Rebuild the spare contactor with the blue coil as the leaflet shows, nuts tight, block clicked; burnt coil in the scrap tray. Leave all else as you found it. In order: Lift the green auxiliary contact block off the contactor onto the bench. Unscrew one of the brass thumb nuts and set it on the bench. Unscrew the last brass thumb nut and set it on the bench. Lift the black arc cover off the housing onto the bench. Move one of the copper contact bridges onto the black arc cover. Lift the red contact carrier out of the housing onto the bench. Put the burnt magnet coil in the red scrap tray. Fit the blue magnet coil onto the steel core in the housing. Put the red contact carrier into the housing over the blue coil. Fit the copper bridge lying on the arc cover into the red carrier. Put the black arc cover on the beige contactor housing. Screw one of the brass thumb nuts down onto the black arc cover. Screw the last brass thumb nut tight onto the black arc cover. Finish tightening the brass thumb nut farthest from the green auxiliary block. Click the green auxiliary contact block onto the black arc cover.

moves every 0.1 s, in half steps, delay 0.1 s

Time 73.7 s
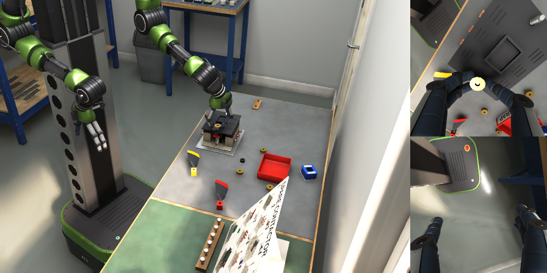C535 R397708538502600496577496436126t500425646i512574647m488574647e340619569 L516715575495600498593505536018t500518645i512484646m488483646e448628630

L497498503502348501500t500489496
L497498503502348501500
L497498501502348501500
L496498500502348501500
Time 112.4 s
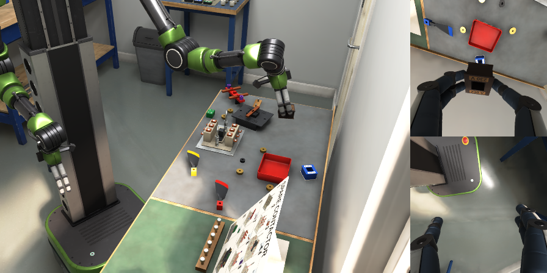C535 R369738517501600496561496421126t500425646i512574647m488574647e320648559 L571670536533594490510507599041t500529645i512471646m488471647e481638571

R497552501e500554500 L497550501e501552498
R500554500e503554499 L497552501e501552498
R500552500e503554499 L497550501e501552498
R498552499e500554500 L498548499e501552498
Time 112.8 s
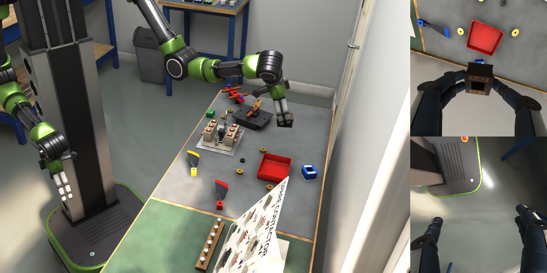C535 R369747517501600496561496421126t500425646i512574647m488574647e320657559 L571679536533594490510507599041t500529645i512471646m488471647e481647571

R497554501e500554500 L498550499e501552498
R497552501e500554500 L497548501e503552499
R497554501e500554500 L497550501e500552500
R497554501e501554498 L497552501e500552500
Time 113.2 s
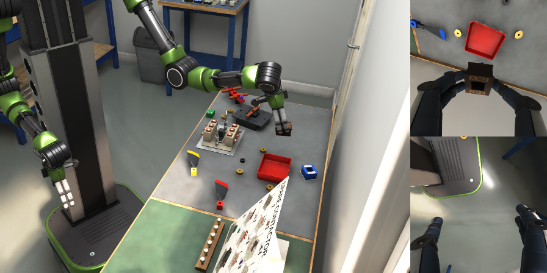C535 R369758517501600496561496421126t500425646i512574647m488574647e320669559 L571689536533594490510507599041t500529645i512471646m488471647e482658571

R497552501e500552500 L497550501e501552498
R500550500e500552500 L497548501e501552498
R500550500e500554500 L497548501e503552499
R500552500e501554498 L497550501e501552498
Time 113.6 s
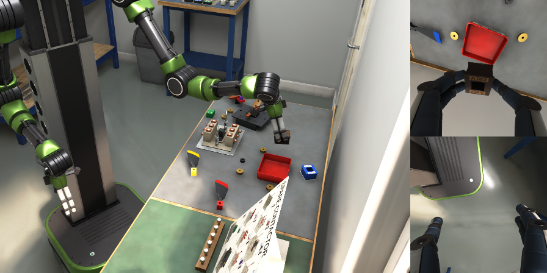C535 R369766517501600496561496421126t500425646i512574647m488574647e320675559 L571697536533594490510507599041t500529645i512471646m488471647e481665571

R497552501e500554500 L497548501e503552499
R497554501e500554500 L497550501e501552498
R497554501e500554500 L497550501e501552498
R500552500e501554498 L499550502e501552498
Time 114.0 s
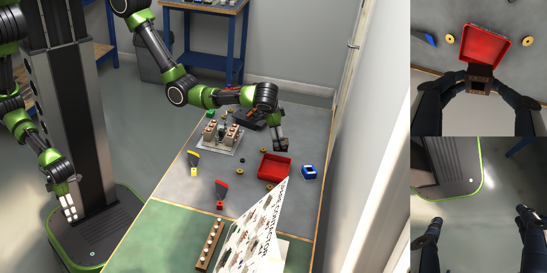C535 R369775517501600496561496421126t500425646i512574647m488574647e320685559 L571706536533594490510507599041t500529645i512471646m488471647e482674571

R500552500e501554498 L499550502e501552498
R500548500e500554500 L497548501e503552499
R497544501e499552502 L498542499e503550497
R497534501e497546503 L498532499e503544497
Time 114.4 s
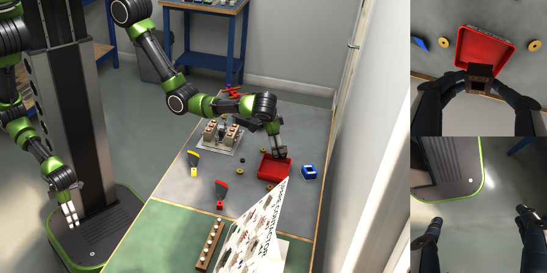C535 R369784517501600496561496421126t500425646i512574647m488574647e320694559 L572715536533594490510507599041t500529645i512471646m488471647e482683571

R497526501e499534502 L498522499e503532497
L497512501
R500508500
hold
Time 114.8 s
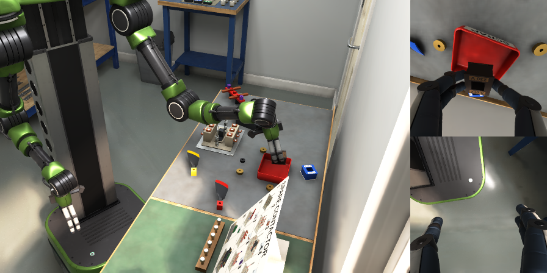C535 R369788517501600496561496421126t500425646i512574647m488574647e320700559 L572720536533594490510507599041t500529645i512471646m488471647e482689571

hold
hold
L491516501500498500500
L485536499500496500500
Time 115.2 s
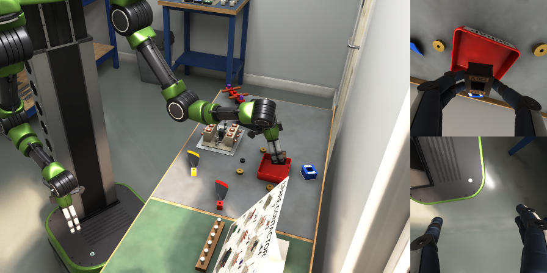C535 R369789517501600496561496421126t500425646i512574647m488574647e320700559 L571721536533594490510507599041t500529645i512471646m488471647e482690571

L485554499
L492558499
L496552500
L497542501t500489498i500509498m500511497
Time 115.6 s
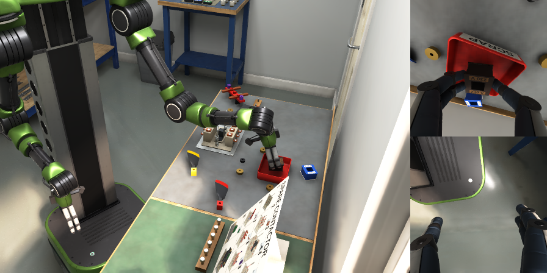C535 R369789517501600496561496421126t500425646i512574647m488574647e320700559 L570729536533594491508507599041t500529645i512471646m488471647e480691571

L497524501t500496499i500503499m500504499
L497512501t500501500i500499500m500499500
Lt500502500i500498500m500498500
Lt500503500i500497500m500497500
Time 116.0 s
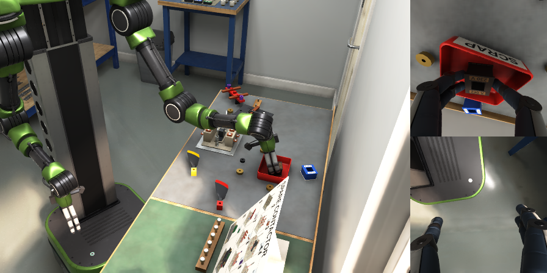C535 R369789517502600496561496421126t500425646i512574647m488574647e320700559 L570734536534594491508507599044t500531645i512470647m488470647e479692572

Lt500503500i500496500m500496500
L500500500t500503500
hold
hold
L497478501t500501500
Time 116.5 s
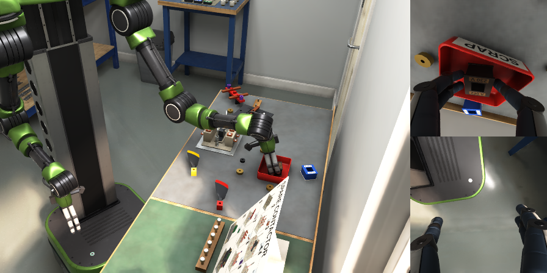C535 R369789517501600496561496421126t500425646i512574647m488574647e320700559 L570734536533594491508507599051t500534645i512466646m488466647e479692572

L499458502
L500434500
L502418501500504500500
L515394499500520500500
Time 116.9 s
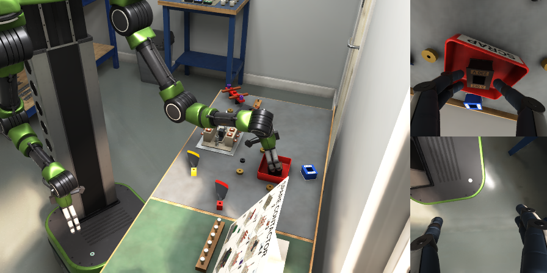C535 R369789517501600496561496421126t500425646i512574647m488574647e320700559 L570727536534594491509507599052t500535645i512466646m488466647e480691571

L535376498500542500500
L563374496500574500500
L589388495500602500500
L607424496500622500500
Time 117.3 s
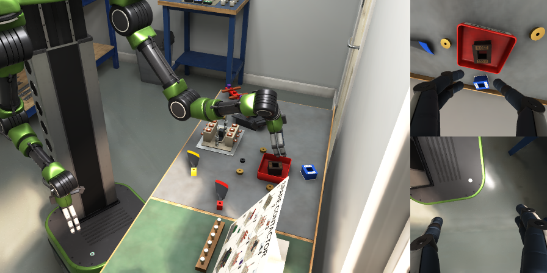C535 R369789517502600496561496421126t500425646i512574647m488574647e320700559 L577708535529594481536507593052t500535645i512466646m488466647e488685571

L615464495501630498500
L611516495499626497500
L601556493497612497500
L572588495497582497500
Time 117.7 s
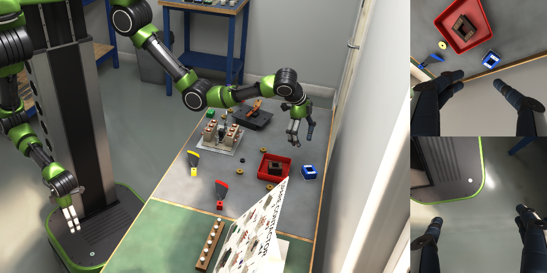C535 R369789517502600496561496421126t500425646i512574647m488574647e320700559 L593702533511594468585508552052t500535645i512466646m488466647e498678575

L544598497497552497500
L520588499
L504566500499510497500
L498538499
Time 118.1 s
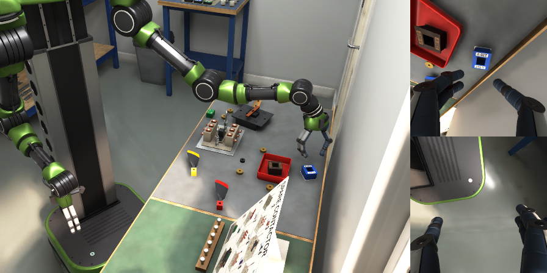C535 R369789517501600496561496421126t500425646i512574647m488574647e320700559 L603717533498594466599507515052t500535645i512466646m488466647e505671578

hold
hold
hold
hold
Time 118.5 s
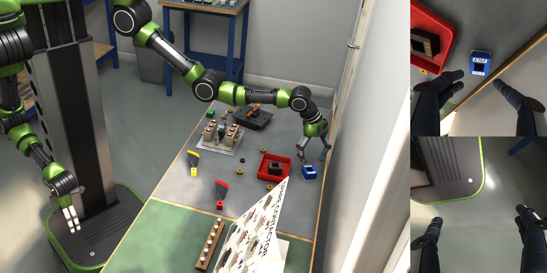C535 R369789517501600496561496421126t500425646i512574647m488574647e320700559 L604722532499594465599507514052t500535645i512466646m488466647e505671578

L496510500
L494526500499502502500
L493540502
L496544500
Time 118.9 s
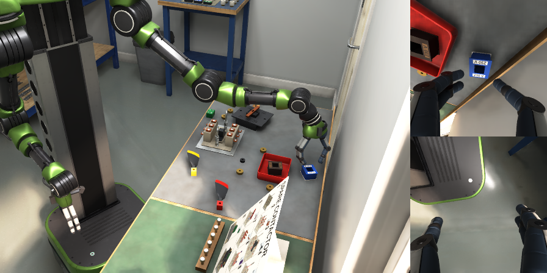C535 R369789517501600496561496421126t500425646i512574647m488574647e320700559 L603725532498594465599507514052t500535645i512466646m488466647e505671578

L497544501
L496542500t500496500i500504500m500504500
L497534501t500489500i500511500m500511500
L497526501t500496500i500503500m500503500
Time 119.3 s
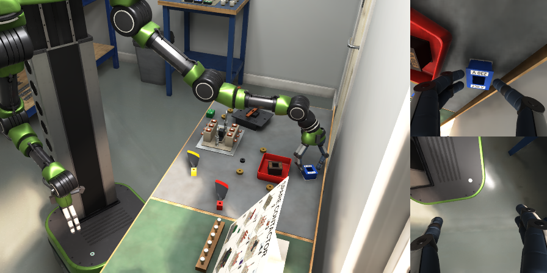C535 R369789517501600496561496421126t500425646i512574647m488574647e320700559 L603732532497594465599508513048t500533645i512468647m488468647e505671578

L498514499t500501500m500502500
L496512500t500496499i500505499m500505499
Lt500488497i500509498m500509498
Lt500483496i500513497m500512497
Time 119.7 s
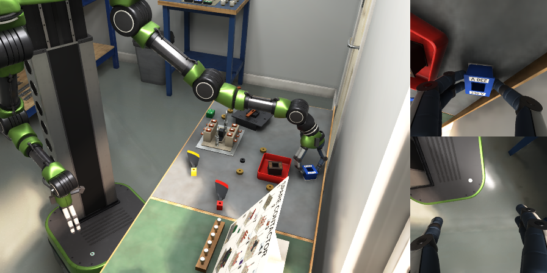C535 R369789517501600496561496421126t500425646i512574647m488574647e320700559 L603735532498594465599507513043t500530645i512471646m488471647e506671578

Lm500512497
Lt500485496
R497498501 L497496501
R497492501 L498490499
R498484499e500486500 L498482499e500484500
R498474499e503474499 L498470499e500472500
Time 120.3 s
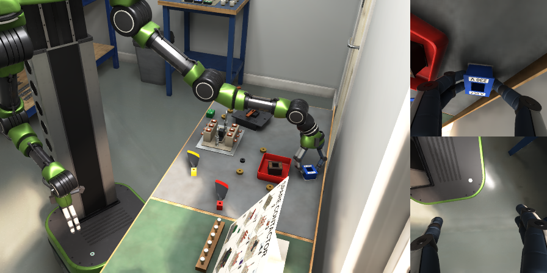C535 R369789517501600496561496421126t500425646i512574647m488574647e320700559 L603735532498594465599508513041t500529645i512471646m488471646e505671578

R498464499e503462499 L497458501e500458500
R497456501e501454498 L497452501e500452500
R498448499e500450500 L497442501e500448500
R500440500e500448500 L497434501e500448500
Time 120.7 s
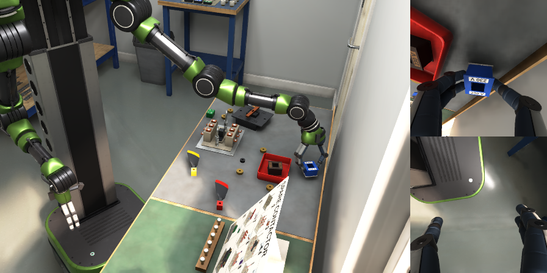C535 R369783517501600496561496421126t500425646i512574647m488574647e320695559 L603730532498594465599507513041t500529645i512471646m488471646e505666578

R500436500e499446502 L497432501e500448500
R497438501e497446501 L497434501e500448500
R497444501e500448500 L498440499e501446498
R497450501e503450499 L498446499e503446499
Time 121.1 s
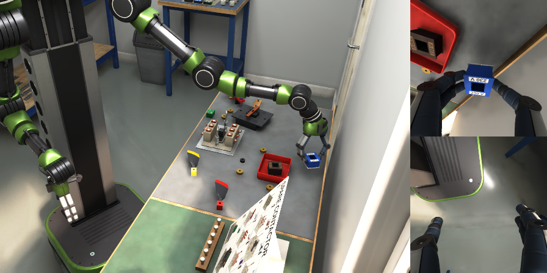C535 R369771517502600496561496421126t500425646i512574647m488574647e319683560 L603718533498594465599507513041t500529645i512471646m488471646e505655578

R498450499e503450499 L498446499e501448498
R498452499e503450499 L497448501e500448500
R498450499e503450499 L497444501e500448500
R497450501e501450498 L497446501e500448500
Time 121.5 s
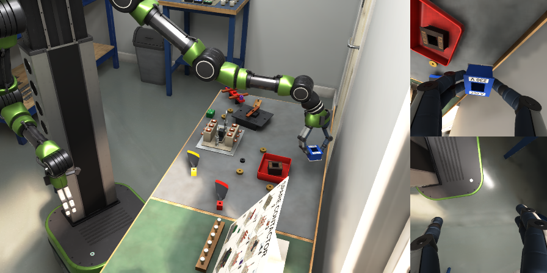C535 R369764517501600496561496421126t500425646i512574647m488574647e319677560 L603710532498594465599507513041t500529645i512471646m488471646e505648578

R497450501e501450498 L497446501e500448500
R497450501e501450498 L497448501e501448498
R497452501e503450499 L497448501e501448498
R498452499e503450499 L496448500e501448498
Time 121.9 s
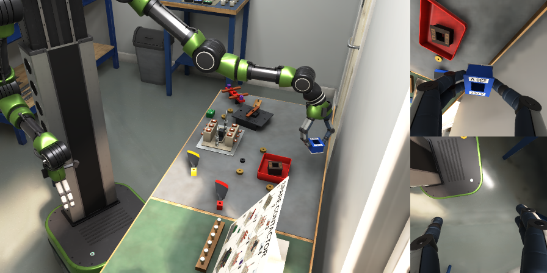C535 R369755517501600496561496421126t500425646i512574647m488574647e319668559 L603702533498594465599507513041t500529645i512471646m488471646e505640578

R498448499e503448499 L496442499e500448500
R498446499e503448499 L496442499e501446498
R497448501e501448498 L498444499e501446498
R497450501e501450498 L497446501e503446499
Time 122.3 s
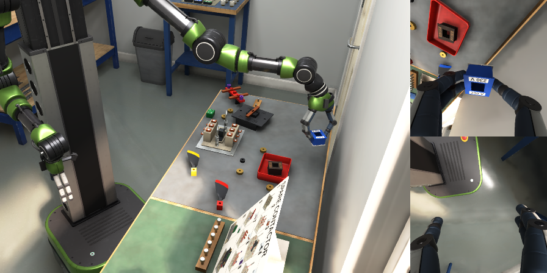C535 R369745517501600496561496421126t500425646i512574647m488574647e319657560 L603692532498594465599507513041t500529645i512471646m488471646e505629578

R497452501e501450498 L497448501e500448500
R498452499e503450499 L497448501e500448500
R498450499e503450499 L497446501e500448500
R498450499e503450499 L496446500e500448500
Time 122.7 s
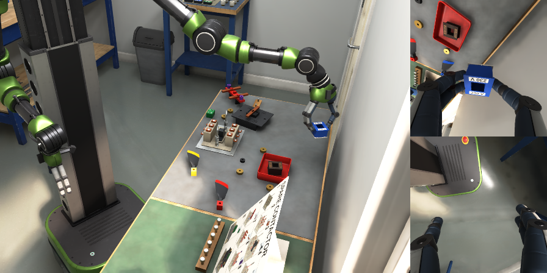C535 R369738517501600496561496421126t500425646i512574647m488574647e319651559 L603685532498594465599507513041t500529645i512471646m488471646e505622578

R497448501e501448498 L496444500e500448500
R497448501e501448498 L496444500e500446500
R497446501e500448500 L497442501e501446498
R498448499e502450501 L497444501e503446499
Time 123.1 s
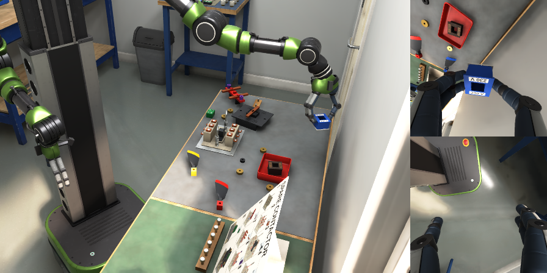C535 R369729517501600496561496421126t500425646i512574647m488574647e319642559 L603676532498594465599507513041t500529645i512471646m488471646e505614578

R498450499e503450499 L497446501e503448499
R497452501e503450499 L497448501e501448498
R497450501e501450498 L496446500e501448498
R497448501e501450498 L496446500e501446498
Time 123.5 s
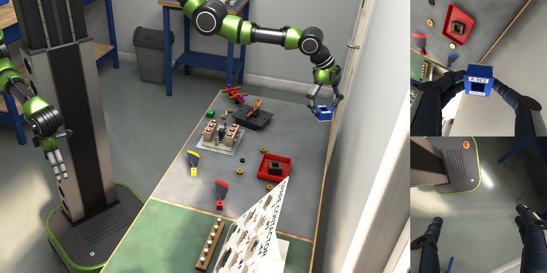C535 R369721517501600496561496421126t500425646i512574647m488574647e319633559 L603667533498594465599507513041t500529645i512471646m488471646e505605578

R498448499e503448499 L496444500e501446498
R497452501e503448499 L496448500e503444499
R498460499e506450496 L498456499e503442499
R497470501e505460498 L498466499e503454499
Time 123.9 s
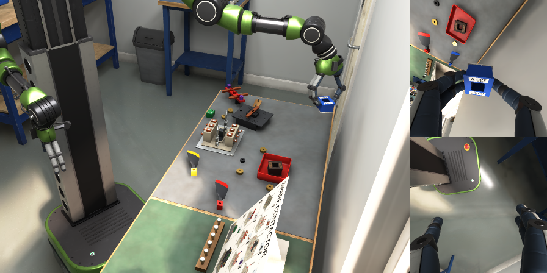C535 R369712517501600496561496421126t500425646i512574647m488574647e319625559 L603659533498594465599507513041t500529645i512471646m488471646e505596578

R498480499e503474497 L497476501e503468499
hold
hold
L496494500
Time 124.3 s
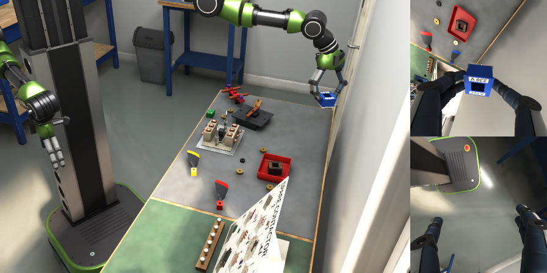C535 R369708517501600496561496421126t500425646i512574647m488574647e320619559 L603655533498594465599507513041t500529645i512471646m488471646e506590578

hold
R496498500
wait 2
B499504505
B497514518
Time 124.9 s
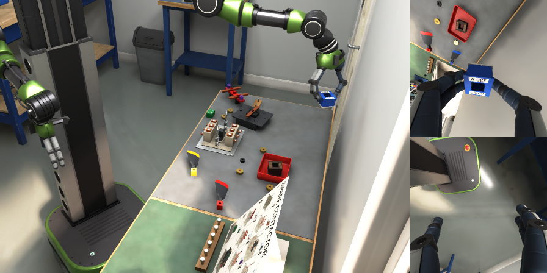C535 R369708517502600496561496421126t500425646i512574647m488574647e320619559 L603654533498594465599507514041t500529645i512471646m488471646e506590579

R499498502 B493528535
B489540549
B487547556
B488545554
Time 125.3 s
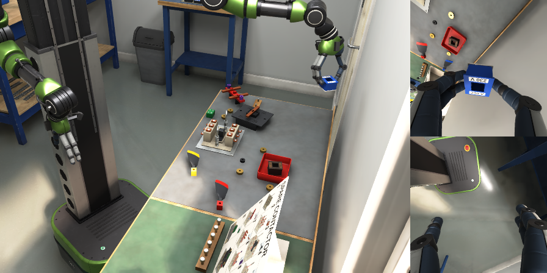C535 R386708528502600496571496429126t500425646i512574647m488574647e331619564 L616654575502594466596507526041t500529645i512471646m488471646e514590608

B490537544
B494522528
hold
hold
